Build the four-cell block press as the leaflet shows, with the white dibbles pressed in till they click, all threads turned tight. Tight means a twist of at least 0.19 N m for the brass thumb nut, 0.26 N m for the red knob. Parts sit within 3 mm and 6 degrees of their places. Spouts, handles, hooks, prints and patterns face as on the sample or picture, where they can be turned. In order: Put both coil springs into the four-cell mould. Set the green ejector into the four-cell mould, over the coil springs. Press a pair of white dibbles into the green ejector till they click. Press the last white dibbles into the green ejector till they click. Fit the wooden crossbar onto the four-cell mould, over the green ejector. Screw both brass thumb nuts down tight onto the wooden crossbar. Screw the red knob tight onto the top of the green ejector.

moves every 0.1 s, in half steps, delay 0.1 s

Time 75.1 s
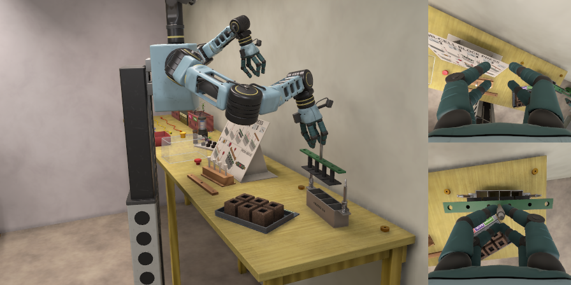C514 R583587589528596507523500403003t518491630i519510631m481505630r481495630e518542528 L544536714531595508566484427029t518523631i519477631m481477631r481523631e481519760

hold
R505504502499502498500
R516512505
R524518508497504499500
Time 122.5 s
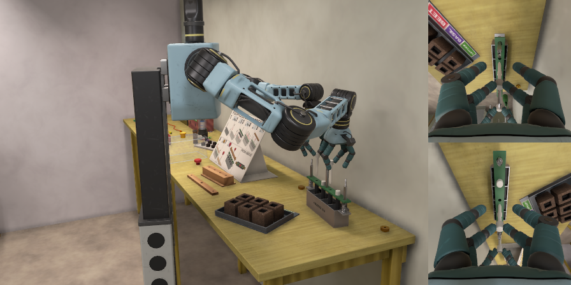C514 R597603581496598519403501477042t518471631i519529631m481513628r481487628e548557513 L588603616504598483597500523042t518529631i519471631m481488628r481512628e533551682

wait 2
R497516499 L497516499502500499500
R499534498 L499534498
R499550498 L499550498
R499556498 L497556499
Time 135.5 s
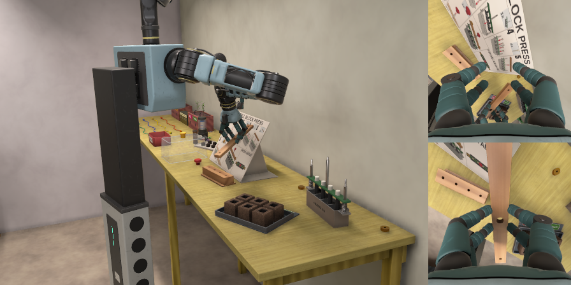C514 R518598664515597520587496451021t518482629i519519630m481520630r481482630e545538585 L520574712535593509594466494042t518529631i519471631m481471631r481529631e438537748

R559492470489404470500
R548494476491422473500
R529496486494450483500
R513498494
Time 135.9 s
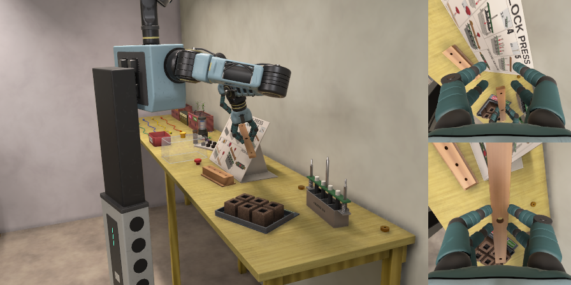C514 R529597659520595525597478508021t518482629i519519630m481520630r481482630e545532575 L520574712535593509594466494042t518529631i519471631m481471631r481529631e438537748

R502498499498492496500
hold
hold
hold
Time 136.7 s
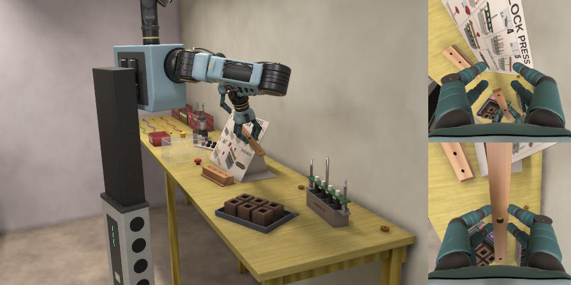C514 R532597657521594525595474519021t518482629i519519630m481520630r481482630e546531572 L520574711535593509594466494042t518529631i519471631m481471631r481529631e439537747

Rm500456469 B503460500
B504452500
R501500493 B505447500
B505443500
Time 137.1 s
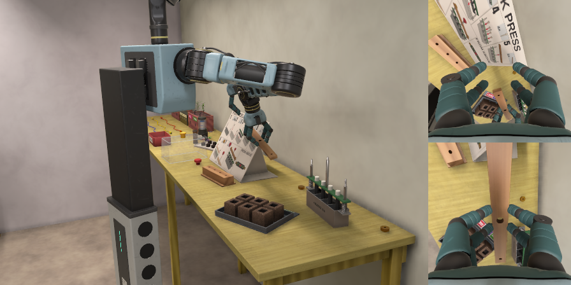C514 R543597644521594525595474519021t518482629i519519630m481519630r481482630e556531559 L532574698535593509594466494042t518529631i519471631m481471631r481529631e450537734

B505441500
B505441500
B505444500
B505448500
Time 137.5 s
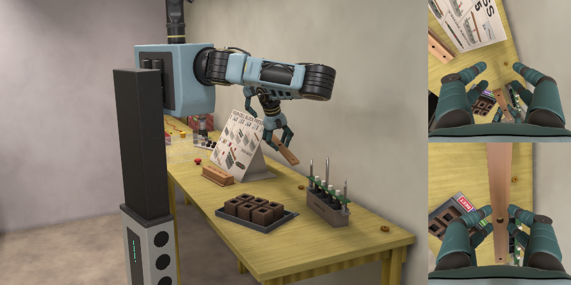C514 R559597625521594525595474519021t518482629i519519630m481519630r481482630e573531540 L548574679535593509594466494042t518529631i519471631m481471631r481529631e466537715

B505454500
B504461500
B502470500
B501481500
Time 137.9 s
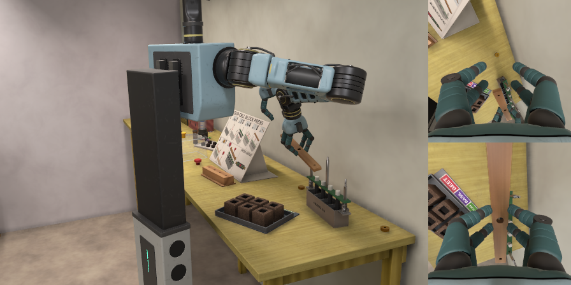C514 R573597609520594526595474519021t518482629i519519630m481519630r481482630e586531525 L562574663534593510594466493042t518529631i519471631m481471631r481529631e480537700

B501491500
hold
hold
hold
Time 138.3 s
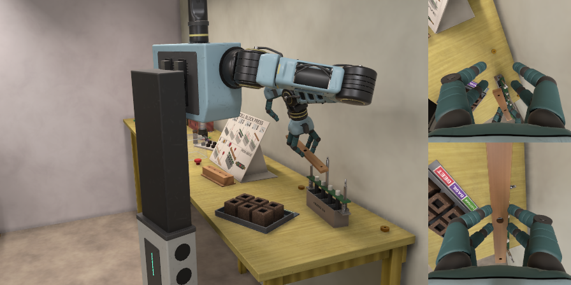C514 R576597605521594526595474519021t518482629i519519630m481519630r481482630e590531521 L565574659535593509594466494042t518529631i519471631m481471631r481529631e483537696

hold
hold
Rt500526487i500456468
hold
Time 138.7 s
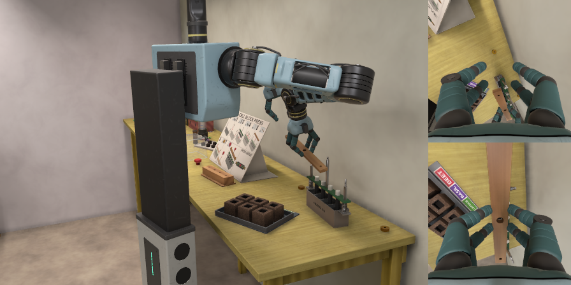C514 R576597605521594525595474519021t518482629i519519630m481519630r481482630e590531520 L565574659535593509594466494042t518529631i519471631m481471631r481529631e483537695

hold
R496492504488500508500
R496486504478500518500
R495478507466498526500
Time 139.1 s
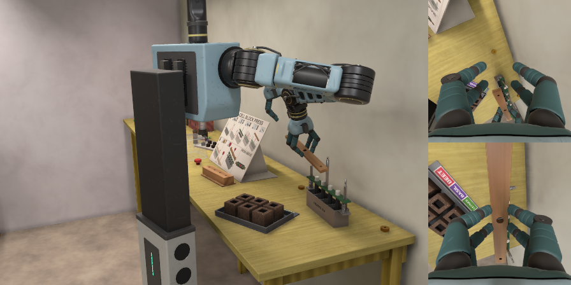C514 R576597605520595524595475519021t518482629i519519630m481519630r481482630e590531521 L565574659535593509594466494042t518529631i519471631m481471631r481529631e483537695

R496476509463498530500
R494478510470498524500
R495484507479500517500
R494492501489500510500
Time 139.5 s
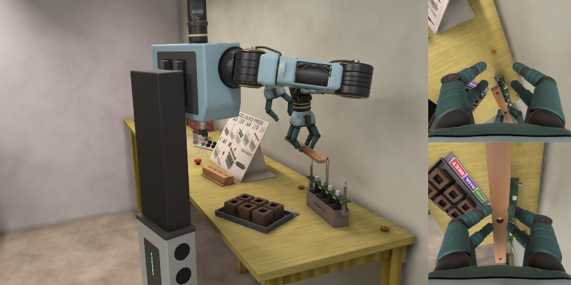C514 R576594606504600505597495523021t518482629i519519630m481519630r481482630e592529530 L565574659535593509594466494042t518529631i519471631m481471631r481529631e483537695

hold
hold
R499498498
hold
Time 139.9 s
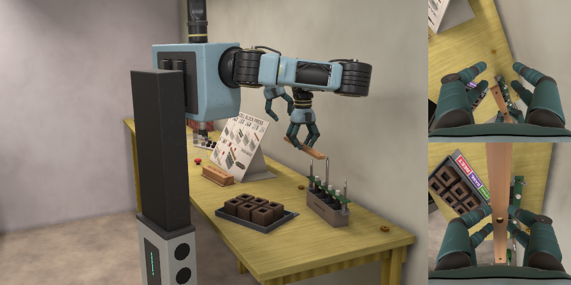C514 R575593606500600500597500523021t518482629i519519630m481519630r481482630e592529532 L565574659535593509594466494042t518529631i519471631m481471631r481529631e483537695

hold
hold
R511498490
R527498478499500498500
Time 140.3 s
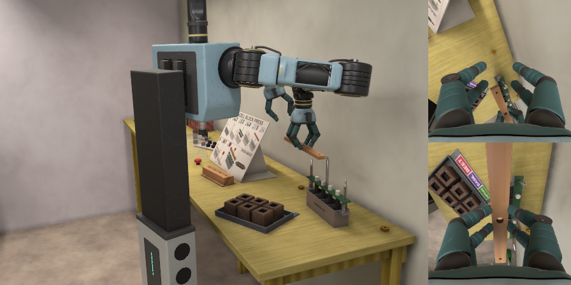C514 R575593606500600500597500523021t518482629i519519630m481519630r481482630e592529532 L565574659535593509594466494042t518529631i519471631m481471631r481529631e483537695

R543498465
R554498457
R559498452
R559498452499502498500
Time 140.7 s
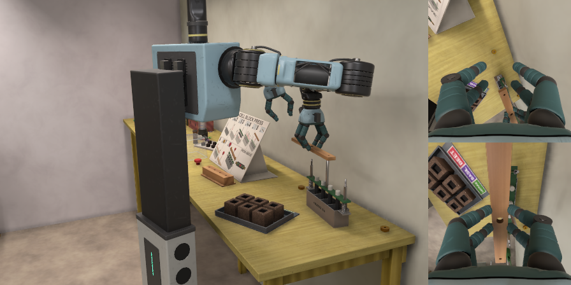C514 R583592601500600500597500523021t518482629i519519630m481519630r481482630e592528527 L565574659535593509594466494042t518529631i519471631m481471631r481529631e483537695

R554502457
R545506464
R529514477499500498500
R514520488
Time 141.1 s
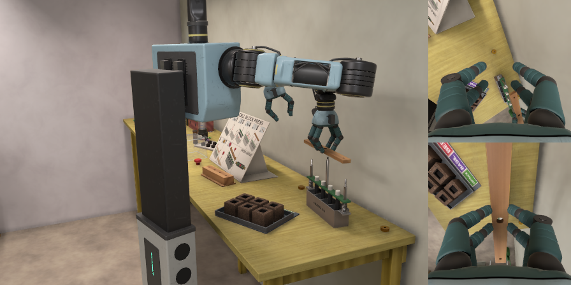C514 R592593594501600500597499522021t518482629i519519630m481519630r481482630e590527519 L565574659535593509594466494042t518529631i519471631m481471631r481529631e483537695

R504524496
R499524498
R496520500
R496518500
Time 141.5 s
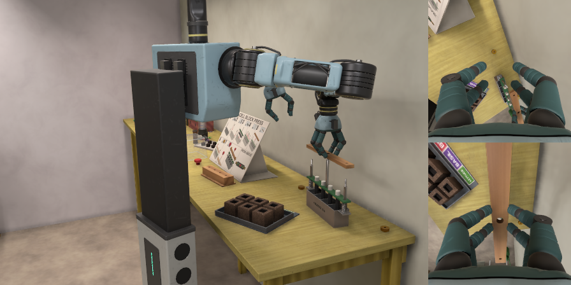C514 R594597593501600499597499523021t518482629i519519630m481519630r481482630e590528518 L565574659535593509594466494042t518529631i519471631m481471631r481529631e483537695

R497512499
hold
hold
hold
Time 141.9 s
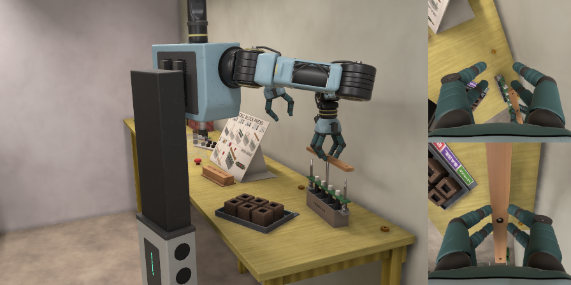C514 R594600593501600499597499523021t518482629i519519630m481519630r481482630e589529518 L565574659535593509594466494042t518529631i519471631m481471631r481529631e483537695

hold
R496500500
R496504500
R496508502
R498512501t501526488m500456468
R498512501
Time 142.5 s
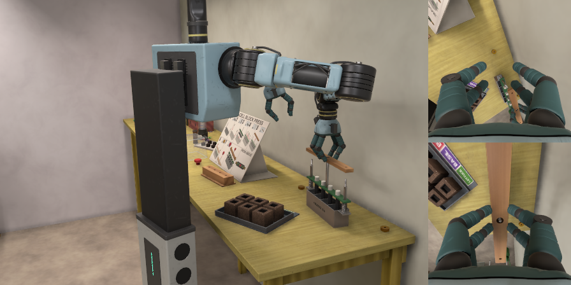C514 R594601593501600499597499523021t518482629i519519630m481519630r481482630e589529518 L565574659535593509594466494042t518529631i519471631m481471631r481529631e483537695

R497512499
R497512499
R497512499
R497512499
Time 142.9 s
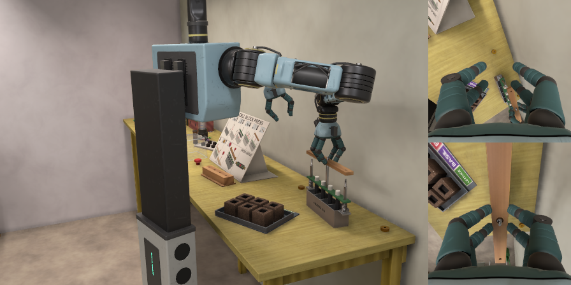C514 R594603593501600499597499523021t519482630i519519630m481519630r481482630e589530519 L565574659535593509594466494042t518529631i519471631m481471631r481529631e483537695

R497512499
R497512499
R497510499
R497510499
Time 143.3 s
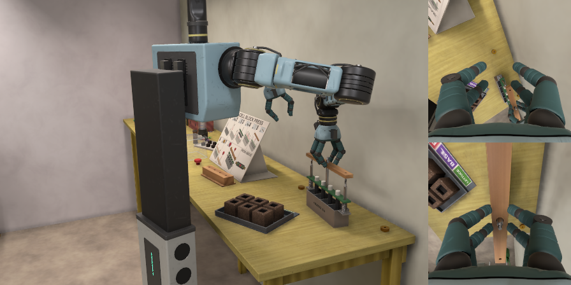C514 R594606593501600499597499523021t519482630i519519630m481519630r481482630e589531519 L565574659535593509594466494042t518529631i519471631m481471631r481529631e483537695

R497510499
R497512499
R497512499
R497512499
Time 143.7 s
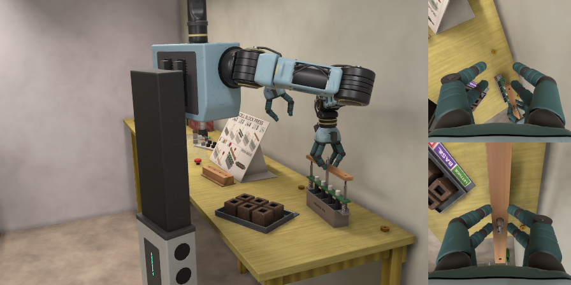C514 R594608593501600499597499523021t519482630i519519630m481519630r481482630e589532519 L565574659535593509594466494042t518529631i519471631m481471631r481529631e483537695

R497512499
R497512499
R497512499
R498512501
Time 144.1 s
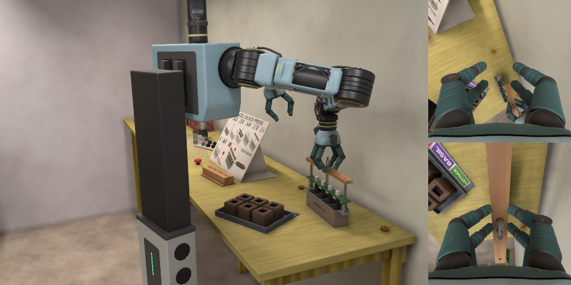C514 R594610593501600499597499523021t519482630i519519630m481519630r481482630e589533520 L565574659535593509594466494042t518529631i519471631m481471631r481529631e483537695

R498512501
R496512500
R496512500
hold
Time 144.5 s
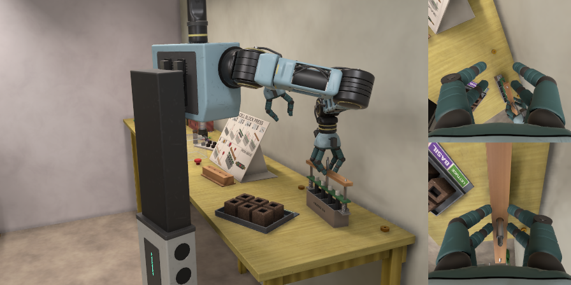C514 R594612593501600499597499523021t519482630i519519630m481519630r481482630e589534520 L565574659535593509594466494042t518529631i519471631m481471631r481529631e483537695

R498504501
hold
hold
Rt500520492i500464479m500464479r500534481 L495518507503506501500i500501500m500501500r500499500
R497498499t500507498i500486495m500486495r500512496e503494505 L493540517505512502500t500492498i500512497m500512497r500488497
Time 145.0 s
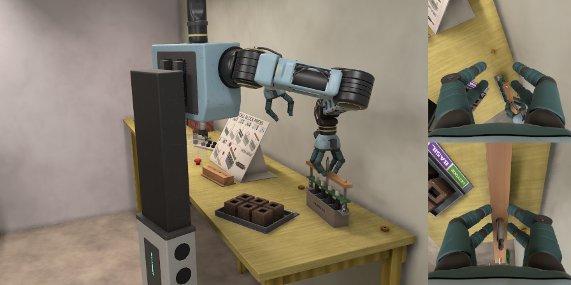C514 R594613593501600499597499523021t519482630i519519630m481519630r481482630e589534521 L565574659535593509594466494042t518529631i519471631m481471631r481529631e483537695

R497484499t500499500i500501500m500501500r500499500 L492570529510518502500t500499500i500502500m500501500r500498500
R497466499t500497500i500503500m500503500r500497500 L489590537512524501500t500489498i500517496m500516496r500483496
R498434501t500496500i500505500m500505500r500496500 L485604541514528502500t500502501i500497501m500496501r500504501
R497410499t500493500i500507500m500507500r500493500 L483606542514530502500
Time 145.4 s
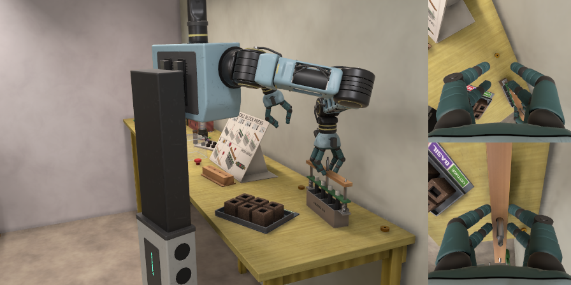C514 R594611593501600499597499523026t519479630i519521631m481521630r481479631e589533520 L564584663534593510593468483030t518524630i519478630m481478630r481522630e480540696

R498400496501504497500r500493500 L482596536513528500500m500492502
R501408493503510496500t500496501 L486578530512522501500
R507430483508526489500 L491550518
R515454472514544484500 L496522509503506501500
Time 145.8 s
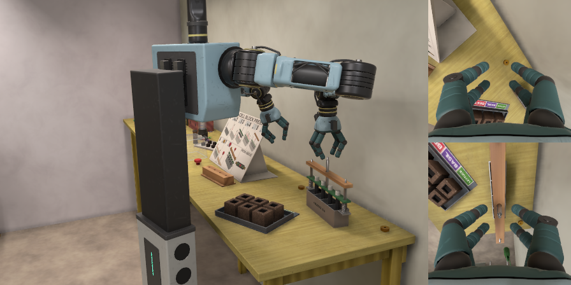C514 R594596593503600501598497521039t519473630i519527631m481527630r481472631e589527517 L562601670535593512589471466035t518526631i519475631m481474631r481526631e474544696

R522476460524562477500 Li500499500
R525488452529574474500
R523494453532570475500
R519498461528558479500
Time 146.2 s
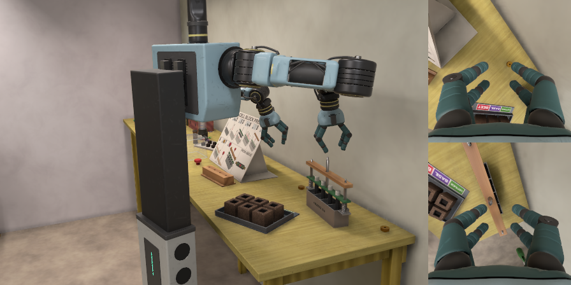C514 R598590587516598510598485487040t519472631i519528631m481528630r481471631e585525506 L562604671535593512588472463036t518526631i519474631m481474631r481527631e473545696

R511498477521536487500m500500501
L498500501
R501498497504506498500
hold
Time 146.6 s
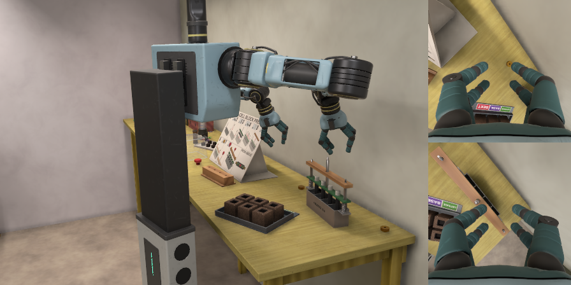C514 R601589582528594517589480460040t519472631i519528631m481528631r481471631e580525498 L562604671535593512588472463037t518526631i519474631m481474631r481527631e473545696

hold
hold
B500500495
B500501482
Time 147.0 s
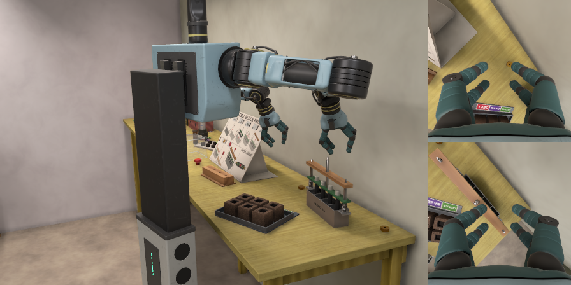C514 R601589581529594517589480459040t519472631i519528631m481528631r481471631e579525497 L562604671535593512588471463037t518526631i519474631m481474631r481527631e474545696

R497500499 B499503464
B499504449
B499504441
B499504440
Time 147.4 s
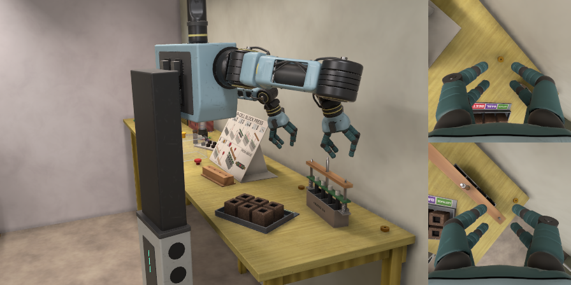C514 R600590568530594513584480449040t519472631i519528631m481528631r481471631e571525489 L572604661536593508583471453037t518526631i519473631m481474631r481527631e484545697

B499504447
B500503461
B500501479
hold
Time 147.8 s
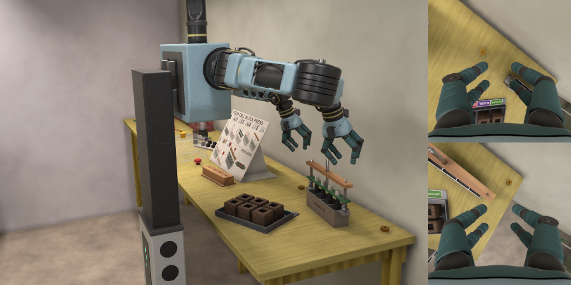C514 R596590551532594509576480437040t519472631i519528631m481528631r481471631e554525476 L581604647537593503576472441037t518526631i519473631m481474631r481527631e502545695

hold
hold
hold
hold
hold
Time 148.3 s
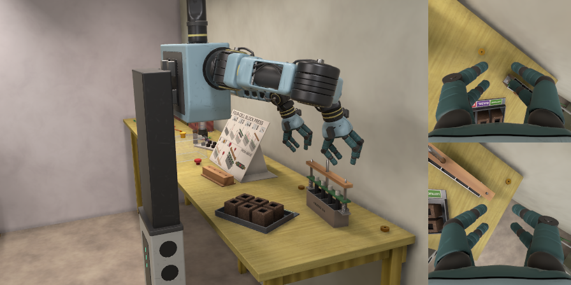C514 R596590551532594509575480437040t519472631i519528631m481528631r481471631e553525475 L582604647537593502576472441037t518526631i519473631m481474631r481527631e503545695

R498498501 L498498501
Re500510500 Le503508501
R498496501e500518500 Le504516503
Re499528498 Le503522505
Re499532498 L497496499e504526504
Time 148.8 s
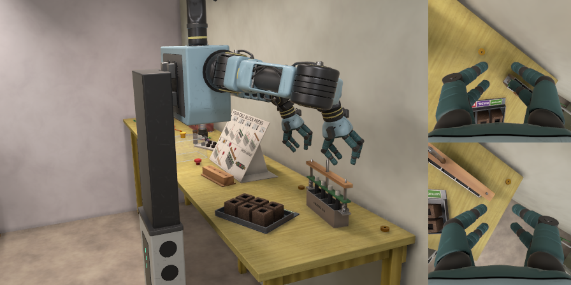C514 R596589551532594509575480437040t519472631i519528631m481528631r481471631e553526475 L582604647537593502576472441037t518526631i519473631m481474631r481527631e503546695

Re499536498 Le504528504
Re499538498 Le504530504
Re500538500 Le504530504
R496500500e501534502 L498500501e504528503
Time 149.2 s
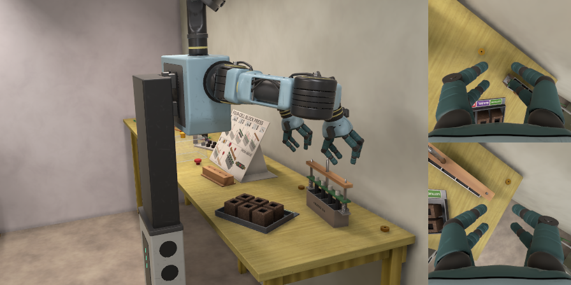C514 R596589551532594509575480437040t519472631i519528631m481528631r481471631e553532474 L582604647537593502576471441037t518526631i519473631m481474631r481527631e503551696

Re503530501 Le505524502
R498500501e503524501 Le504520500
R498502501e504518503
R498500501
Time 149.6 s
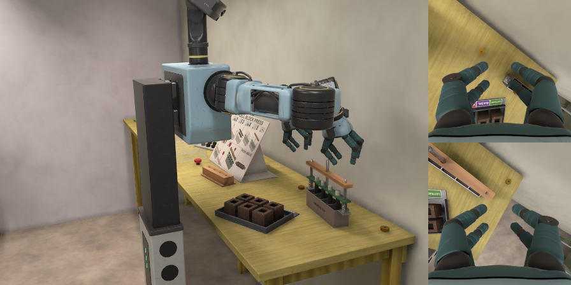C514 R596589551532594509575480437040t519472631i519528631m481528631r481471631e552537474 L582604647537593502576471441037t518526631i519473631m481474631r481527631e504555697

hold
hold
R498500501500502500500t500501500m500498500 L496504502
R508506503504514504500t500503499i500496500m500495499r500504500 L498522505501504506500
R523514506507530510500t500510497i500486497m500485496r500514497 L499544512503508514500
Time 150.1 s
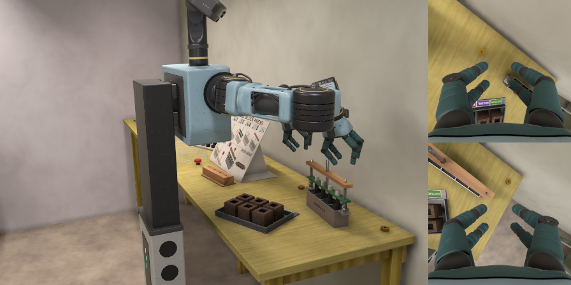C514 R596589551532594509575480437040t519472631i519528631m481528631r481471631e553538474 L582604647537593502576472441037t518526631i519473631m481474631r481527631e504556697

R545524513513556518500t500504500i500496500m500494499r500504500 L500574518503512523500
R563536518516576523500t500498501i500502501m500504501r500498501 L500596522502516530500
R573546519517592525500 L502612526502518535500
R578556521515600526500m500506501 L500614527501520538500
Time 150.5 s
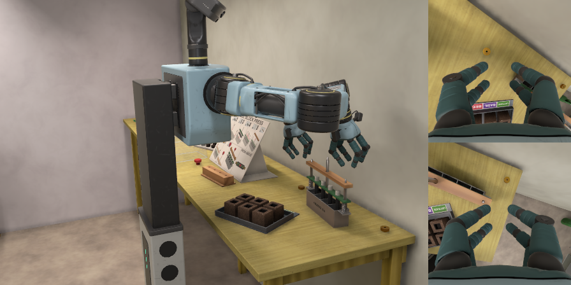C514 R603593553525597507556491418029t519477630i519522630m481520630r481477630e558540479 L582615650526597502575481436037t518526631i519473631m481474631r481527631e506559694

R575570520513602525500 L499604525501518533500
R573584519509598522500 L496584520500516527500
R564600517505588520500i500501500e545534576 L496558513500510518500
R555610515502576517500 L496536509501506511500
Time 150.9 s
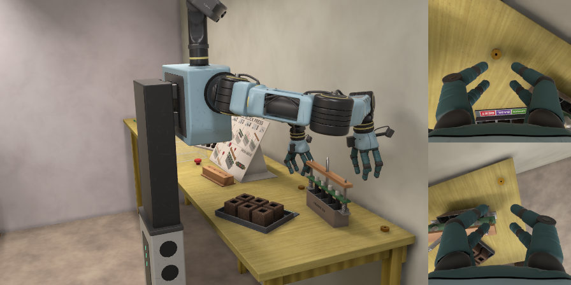C514 R616605556512599503501503400035t519474631i519526631m481526631r481474631e567545491 L582634654505600500569497428037t518526631i519473631m481474631r481527631e512564688

R544618511499562512500
R536618509500550509500 L499506503
R529608508498540505500 L498500501
R521590507500532504500
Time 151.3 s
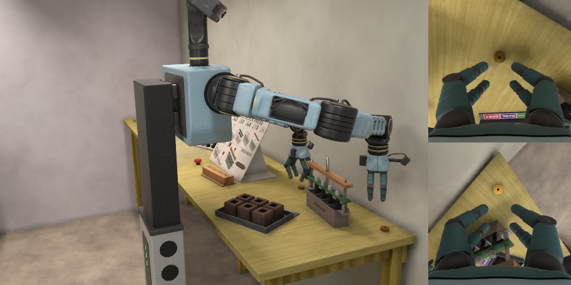C514 R625625559502600501461502408036t519474631i519526631m481526631r481474631e573552503 L582639655500600500567500426037t518526631i519473631m481474631r481527631e513565685

R513564504499522503500
R508540503500514500500
hold
hold
